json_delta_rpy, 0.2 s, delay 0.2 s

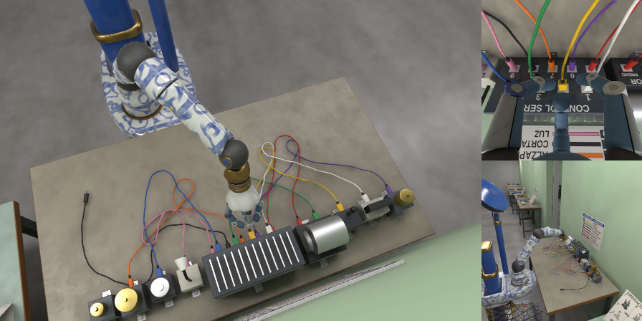R 667 200 115, 54 0 -84, 42 87 26, 33, tips 0 -20 142, 30 17 146, 17 -10 96. Base. Camera 857 83 1086, -37 15 -92, 34 94 2

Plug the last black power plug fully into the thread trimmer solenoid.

{"arm": {"position": {"x": 1.2, "y": 0.1, "z": -2.1}}}
